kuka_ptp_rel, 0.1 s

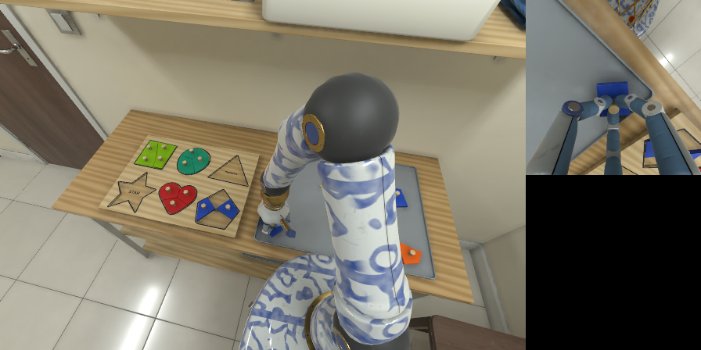R joints -35 29 2 133 -3 18 -61, 321 195 801, -1 -1 -100, -19 98 -1, 8, tips 0 -11 146, 10 6 146, -11 6 146. Torso joints 513. Base. Camera 11 166 1526, 56 11 -82, 20 -98 0

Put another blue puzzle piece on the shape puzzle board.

PTP_REL {A1 0.30, A2 -1.75, A3 1.02, A4 -1.04, A5 -0.57, A6 2.81, A7 -1.36}
GRIP(0.0)
